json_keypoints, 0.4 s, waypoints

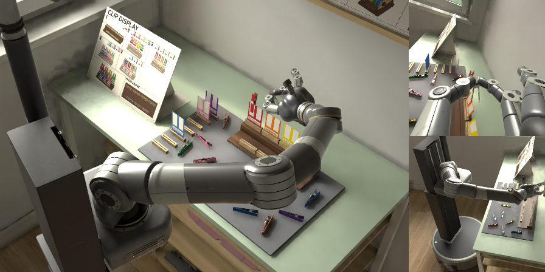R 671 152 258, 12 93 -36, 97 -2 25, 2, tips 0 -14 175, 30 96 176, 0 12 177, -30 95 176. Base. Camera -231 -852 1361, 38 61 -69, 84 -54 0
{"arm": {"points": [657.6, 40.4, 301.4, 660.8, 151.8, 255.7, 682.1, 151.3, 261.2], "thumb": [0.0, -13.7, 174.5], "index": [30.3, 95.7, 176.3], "middle": [0.0, 11.7, 177.1], "ring": [-30.3, 95.1, 176.4]}, "base": [0.0, 0.0, 0.000]}

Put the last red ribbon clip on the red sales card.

{"arm": {"points": [671.2, 83.9, 277.4, 672.6, 202.8, 258.2, 692.5, 200.7, 257.2], "thumb": [0.0, 3.3, 166.4], "index": [30.3, 95.6, 176.3], "middle": [0.0, -16.3, 163.0], "ring": [-30.3, 95.8, 175.8]}, "base": [0.1, 0.0, 0.000]}
